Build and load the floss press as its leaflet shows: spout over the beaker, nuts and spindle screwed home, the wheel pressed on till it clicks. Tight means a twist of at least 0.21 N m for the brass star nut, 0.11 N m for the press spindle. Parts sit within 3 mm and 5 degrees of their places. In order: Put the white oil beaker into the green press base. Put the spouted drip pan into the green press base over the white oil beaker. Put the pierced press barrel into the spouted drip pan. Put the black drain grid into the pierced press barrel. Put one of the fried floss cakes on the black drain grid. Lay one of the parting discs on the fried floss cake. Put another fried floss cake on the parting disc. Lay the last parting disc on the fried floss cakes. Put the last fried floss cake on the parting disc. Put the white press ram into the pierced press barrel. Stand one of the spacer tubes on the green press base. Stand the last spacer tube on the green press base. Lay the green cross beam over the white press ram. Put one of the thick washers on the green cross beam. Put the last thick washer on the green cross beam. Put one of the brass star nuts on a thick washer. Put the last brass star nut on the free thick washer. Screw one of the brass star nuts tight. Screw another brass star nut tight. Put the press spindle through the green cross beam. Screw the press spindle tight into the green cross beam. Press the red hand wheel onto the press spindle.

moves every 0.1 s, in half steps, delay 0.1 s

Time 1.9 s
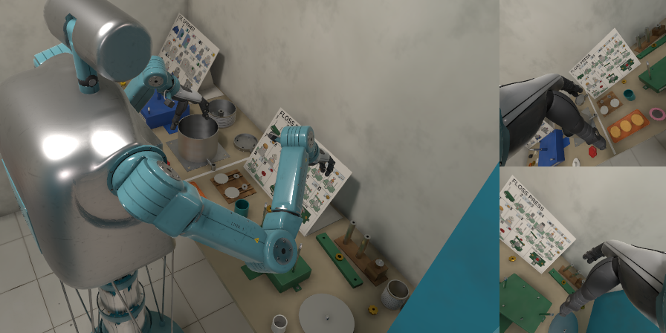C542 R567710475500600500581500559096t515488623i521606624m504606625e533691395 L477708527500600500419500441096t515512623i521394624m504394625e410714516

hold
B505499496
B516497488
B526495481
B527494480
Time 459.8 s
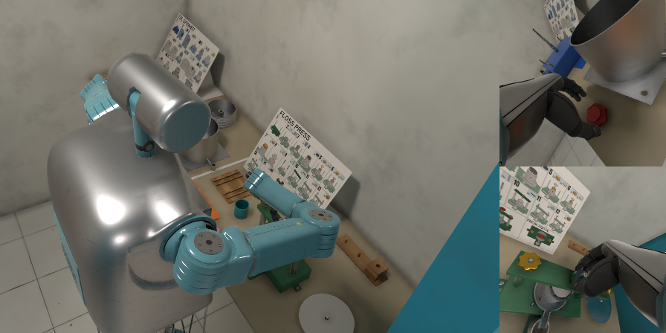C542 R555761477500600500599500517020t515529624i524563625m507565625e560689409 L444801585499600502517502401068t515495624i524412626m506412625e407697538

hold
R497498497
hold
R497498497500502500500
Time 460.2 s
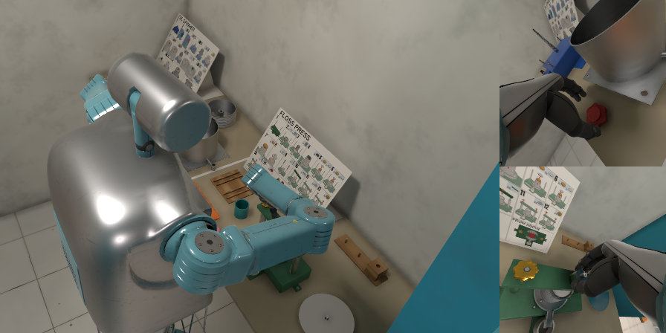C542 R555761477500600500600500505020t515529624i524563625m507566625e558691412 L444801585499600502517502401068t515495624i524412626m506412625e407697538

R497498497500520500500
R497498497500538500500
R497498499501548502500
R497498499501550502500
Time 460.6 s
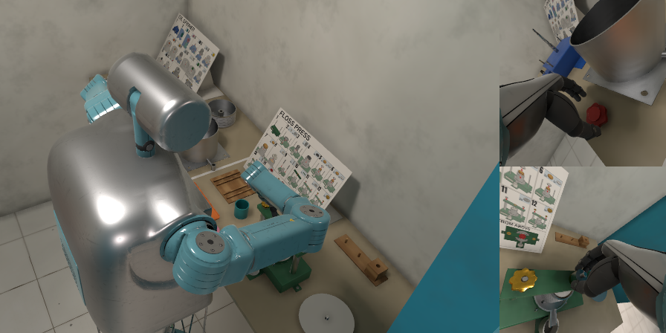C542 R555761477501600500599499486020t515529624i524563625m507566626e555692414 L444801585499600502517502401068t515495624i524412626m506412625e407697538

R497498497498550501500e467526524
R497498497498548501500t505527490m498484493
R496498495500532500500
hold
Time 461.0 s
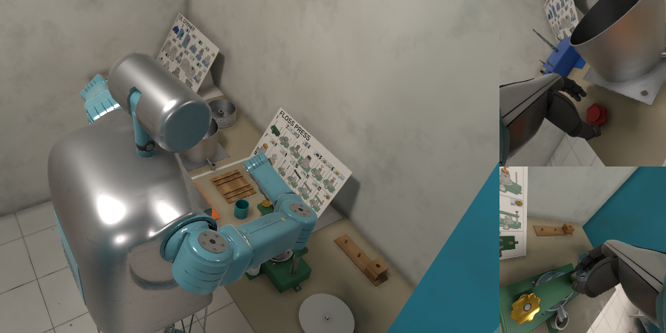C542 R556762477500600500588500453020t513529624i524562625m506566626e549697419 L444801585499600502517502401068t515495624i524412626m506412625e407697538

hold
R499498498500500500500
hold
hold
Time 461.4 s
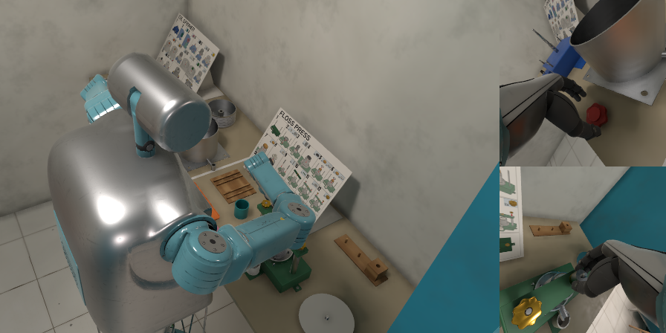C542 R556762477501600500587499451020t514529624i524562625m506566625e548698420 L444801585499600502517502401068t515495624i524412626m506412625e407697538

hold
R499500498500500500500
hold
Rt507527490
hold
Rt507526491m500485494
Rt503513497i499494498m500493497
Rt499500500i500501500m499500500
Rt500499500m499501500
Rt500499500i500502500m500501500
R500500500t500499500i500502500m500502500
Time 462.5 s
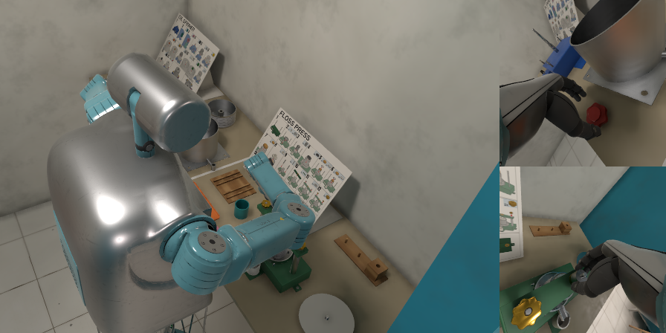C542 R556761477501600500587499451024t514527624i525564626m505567626e548698420 L444801585499600502517502401068t515495624i524412626m506412625e407697538

Rt500497500i500503500m500503500
Rt501491500i500510500m500508500
Rt501491500i499510500m501508500
hold
hold
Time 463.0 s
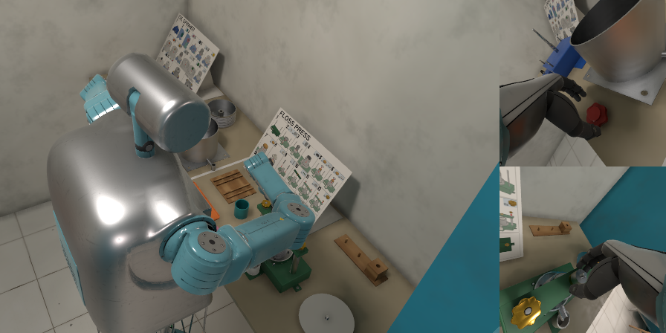C542 R556762477501600500587499451039t514520624i524573626m506574626e548698420 L444800585499600502517502401068t515495624i524412626m506412625e407697538

hold
hold
hold
L501510502
L501522502499500498500
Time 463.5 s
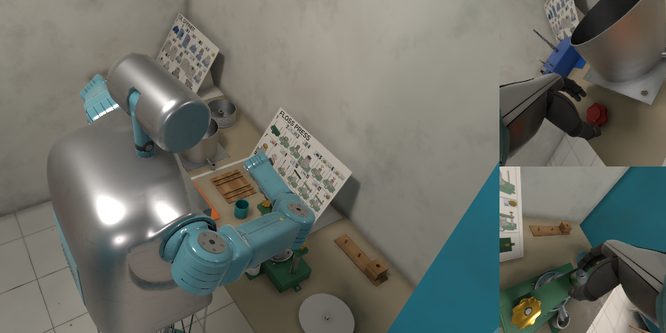C542 R556761477501600500587499451044t515517624i524576626m506577626e548698420 L444801585499600502517502401068t515495624i524412626m506412625e407697538

L500534500
L502540499
L500534500500502500500
L500520500
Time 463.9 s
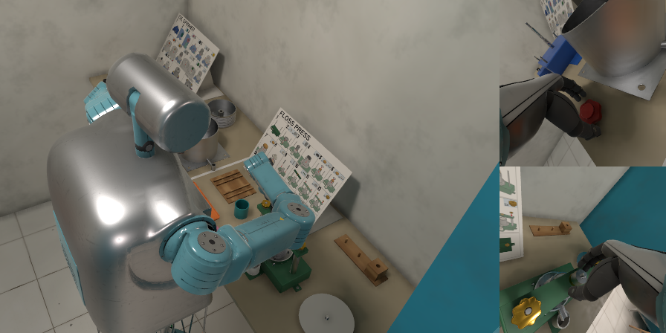C542 R556762477501600500587499451044t515517624i524576626m506577626e548698420 L444808585500600501517501401068t515495624i524412626m506412625e410702536

L500508500
hold
hold
L500502500t500494500i500504500m500505500
hold
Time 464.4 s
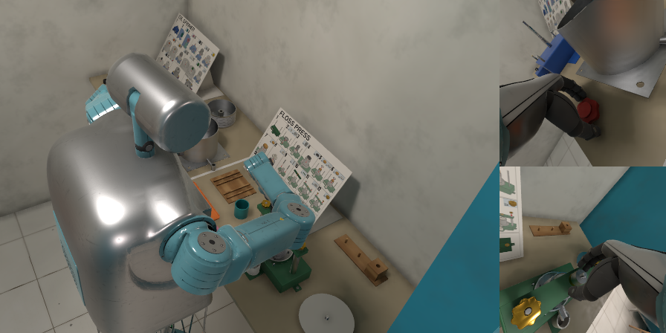C542 R556761477501600500587499451044t515517624i524576626m506577626e548698420 L444809585500600501516501401068t515495624i524412626m506412625e411704536

Li500504500m500505500
Lt500495500i500504500m500505500
Lt500495500i500504500m500505500
Li500505500m500505500
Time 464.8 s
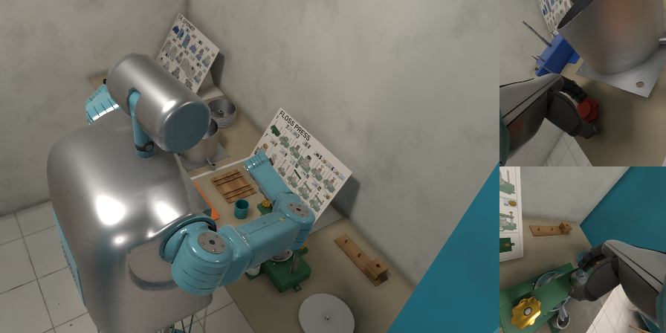C542 R556761477501600500587499451044t515517624i524576626m506577626e548698420 L444809585500600501516501401059t515491624i524417626m506417625e411704536

Lt500495500i500505500m500505500
Lt500495500i500505500m500505500
Lt500495500i500505500m500505500
Lt499500500i500506500m500499500
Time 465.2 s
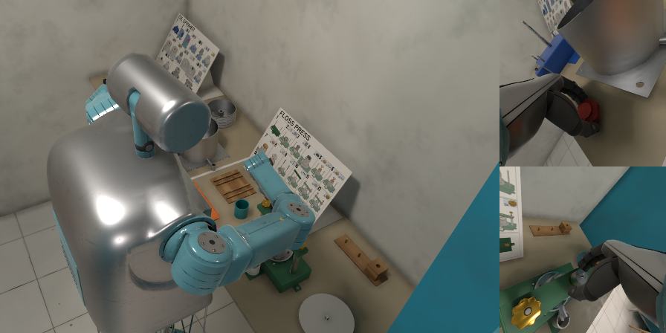C542 R556761477501600500587499451044t515517624i524576626m506577626e548698420 L444809585500600501516501401050t515488624i524423626m506423625e411704536

Lt500498500i500501500m500501500
Lt500493499i500502499m500502499
Lt501488499i499504499m500505499
Lt501486499i499506499m500506499
hold
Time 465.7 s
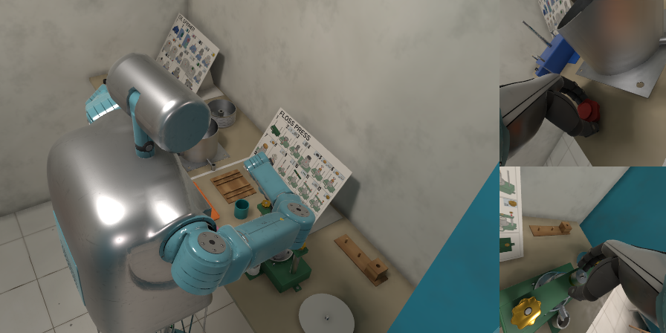C542 R556761477501600500587499451044t515517624i524576626m506577626e548698420 L444809585500600501516501401048t515488624i524425625m506424625e411704536

Lt501486499i499507499m500506499
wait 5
R497490499t501501500m500499500 L501490497501504502500
R497478497499498503500 L506476493500510500500
R497462499499490503500 L523464479500516500500
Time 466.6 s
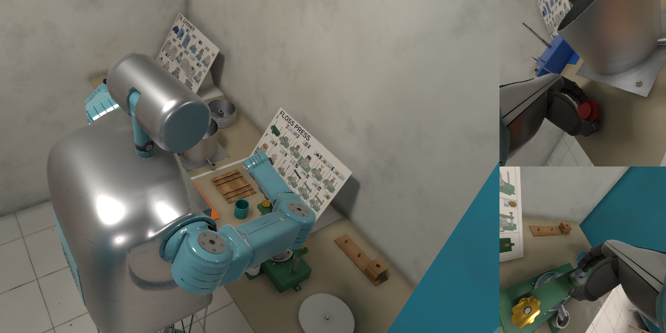C542 R555760477501600500587499451044t515517624i524576626m506576626e548697420 L445808584500600501514501401047t515487624i524425625m506425625e410703536

R501452497500482500500 L543458459500520500500
R515452484500472500500e544454471 L561454442500520500500
R531456471500466500500e558442454 L571452433500520500500
R543464459498464501500 L575452429500520500500
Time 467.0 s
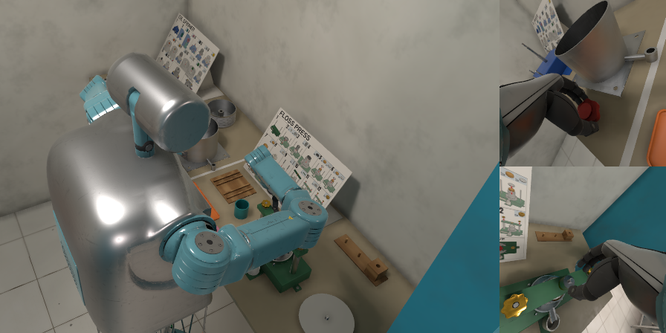C542 R557751474500600500594500466043t515518624i524576626m506576626e554691416 L455799575500600501500501400047t515487624i524425625m506425625e407697537

R546474455498464501500 L577452428500520500500
R547478454500462500500 L577456428500522500500
R547480454500462500500 L577458428500522500500e520506506
R548482452498464501500 L576458426500520500500
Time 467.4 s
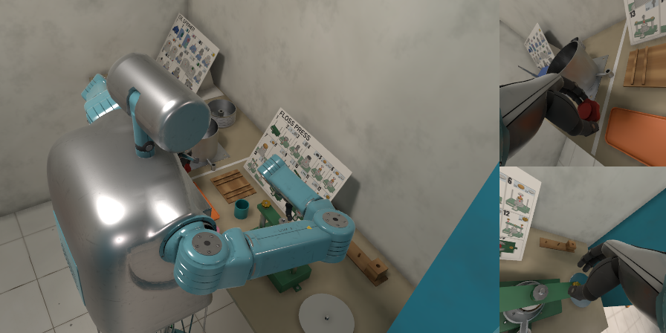C542 R567745465501600500600499493043t515518624i524576626m506576626e565683402 L471789559500600502485502401047t515487624i524425625m506425625e408697538

R548484452499464503500 L578458425497520499500
R548484452501462502500 L576458426497520499500
R549484454500462500500 L577458428500520500500
R549488454500464500500 L576460426500520500500
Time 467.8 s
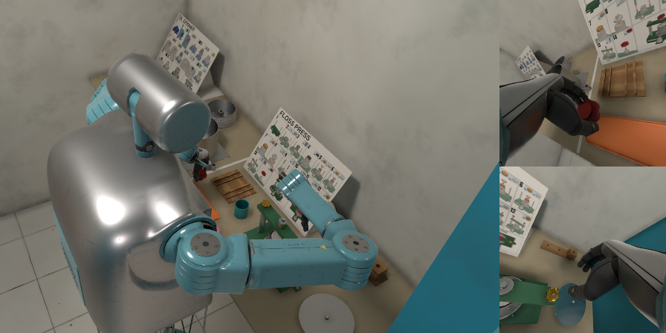C542 R576742456500600500598500517043t515518624i524576626m506576626e572678383 L485781545501600501472501404047t515487624i524425625m506425625e414700539

R549490454500464500500 L578460425500522500500e557528496
R550490451500462500500 L578462425500522500500e566528494
R550492451500462500500 L578462425500520500500e570530490
R549498454500464500500 L578462425498520501500e575528486
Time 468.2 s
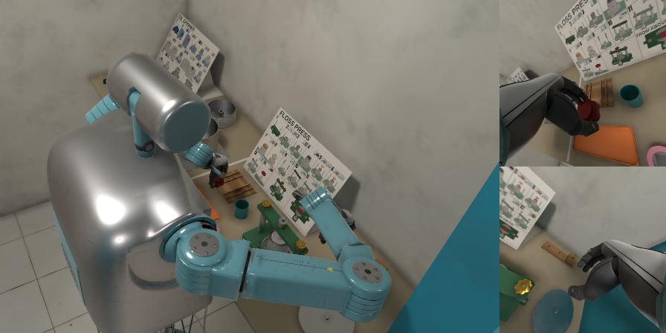C542 R587739444500600499588500547043t515518624i524576626m506576626e573674364 L503771527501600501456502410047t515487624i524425625m506425625e426707538

R545502458500464500500 L579460427498520501500e580524483
R532510468500468500500 L577462428500520500500e583520480
R521514479502476499500 L576462426500522500500e585516475
R511510491500488500500 L578462425500522500500e586510472
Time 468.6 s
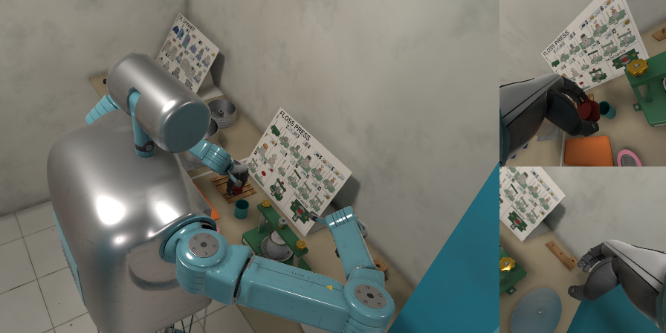C542 R595740436500600500574500567043t515518624i524576626m506576626e570673350 L520763511501600501443501418047t515487624i524425625m506425625e443712534

R503504497 L578464425499520498500e588506467
L578464425499520498500e586500463
L578464425500520500500e587496459
L577466423500522500500e584490453
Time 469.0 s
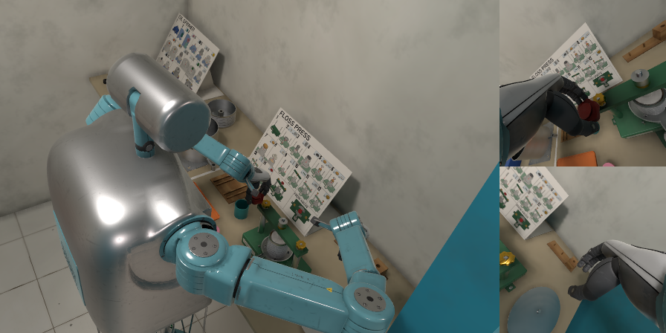C542 R596741436500600499572500569043t515518624i524576626m506576626e570673349 L536755495501600501431501428047t515487624i524425625m506425625e462714527

L576470426500522500500e577486452
L569476434499520498500e564486458
L557484446499520498500
L537494466499518498500
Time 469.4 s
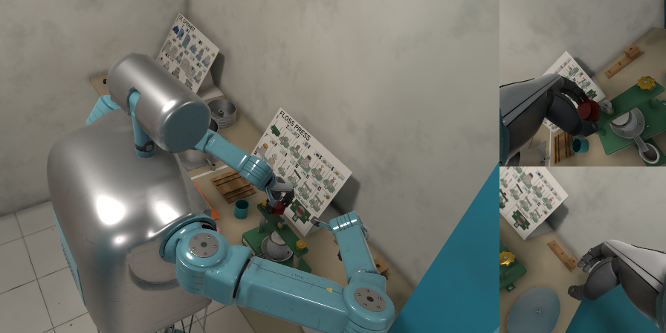C542 R596741436500600499572500569043t515518624i524576626m506576626e570673349 L550750481501600501422501438047t515487624i524425625m506425625e478711517

L520500480499514498500
L507502492
L504502498
hold
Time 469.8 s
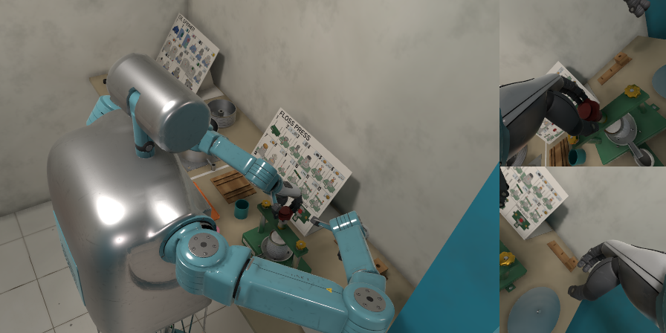C542 R596741436500600499572500569043t515518624i524576626m506576626e570673349 L555749476501600500416501446047t515487624i524425625m506425625e482710514

L500500500
hold
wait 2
L500502500
L503506501
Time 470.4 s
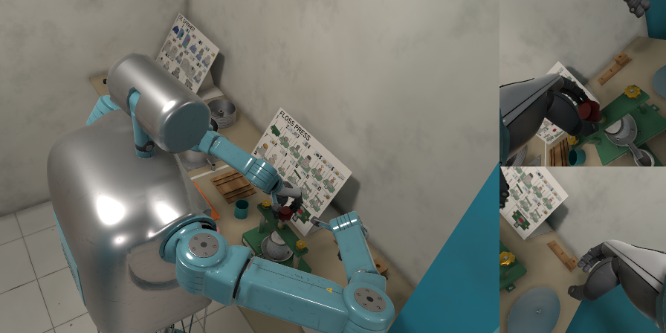C542 R596741436500600499572500569043t515518624i524576626m506576626e570673349 L556749476501600500416501446047t515487624i524425625m506425625e482710514

L503510501
L502512499
L500512500
L500512500
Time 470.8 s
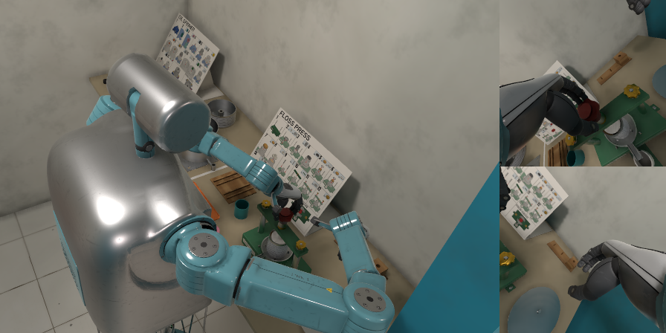C542 R596741436500600499572500569043t515518624i524576626m506576626e570673349 L556751476501600500416501446047t515487624i524425625m506425625e482711513

L500510500t500487498i500506499
L500510500
L500508500
L500506500
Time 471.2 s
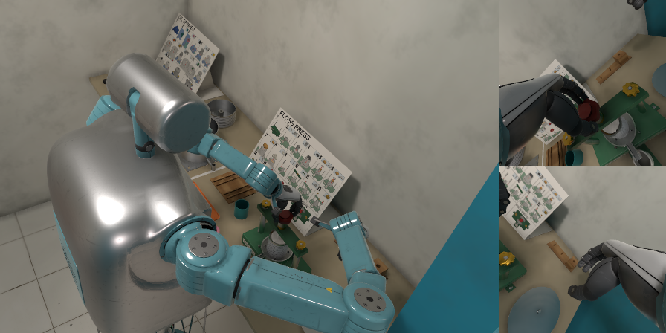C542 R596741436500600499572500569043t515518624i524576626m506576626e570673349 L556754476501600500416501446047t515487624i524425625m506424625e481712513

L500504500
L500504500
L500504500
L500504500
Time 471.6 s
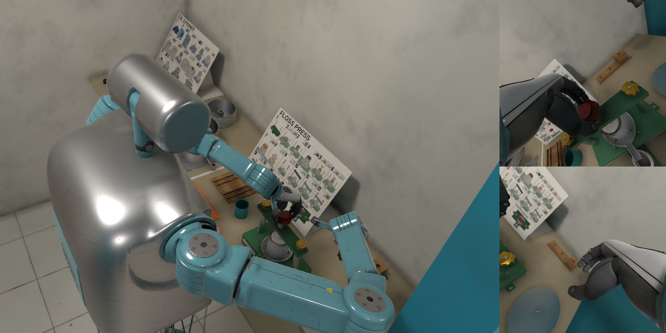C542 R596741436500600499572500569043t515518624i524576626m506576626e570673349 L556755476501600500416501446047t515487624i524425625m506424625e481712513

L500504500
L500504500
hold
L500502500
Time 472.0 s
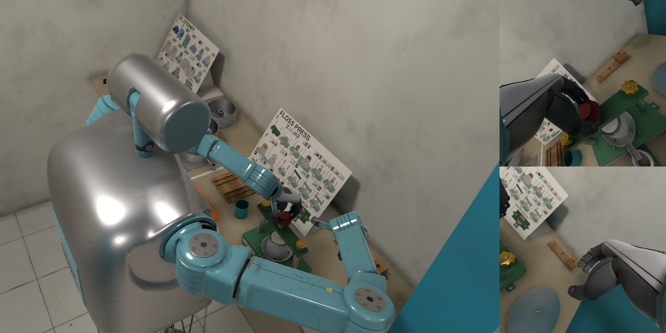C542 R596741436500600499572500569043t515518624i524576626m506576626e570673349 L556755476501600500416501446047t515487624i524425625m506424625e481713513

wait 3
Lt502479497i499510498m500510497
Lt503470494i498514497m499514495
Lm499515495
Lt503469493i498515497m499515495
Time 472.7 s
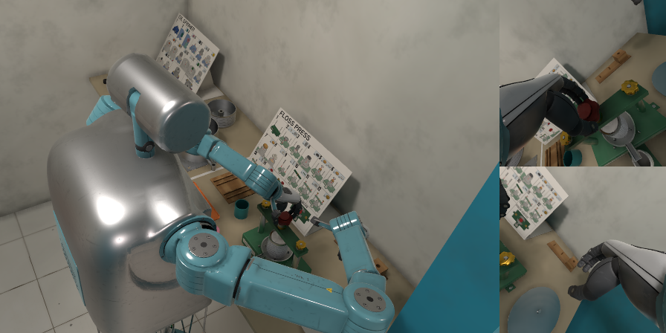C542 R596741436500600499572500569043t515518624i524576626m506576626e570673349 L556756476501600500416501446046t515487624i524426625m506425625e481713513

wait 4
L500502500
L500504500
L500508500
L500508500
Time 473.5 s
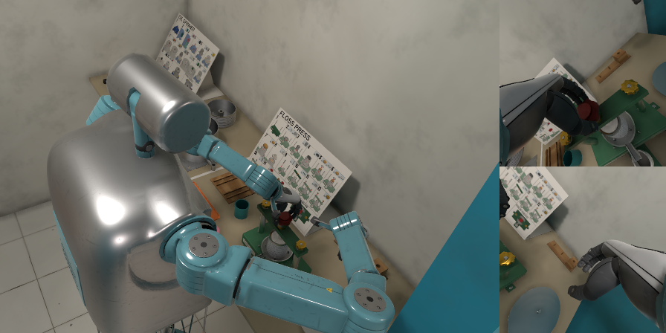C542 R596741436500600499572500569043t515518624i524576626m506576626e570673349 L556756476501600500416501446046t515486624i524426625m505425625e480713513

L500508500
L500506500
L500506500
hold
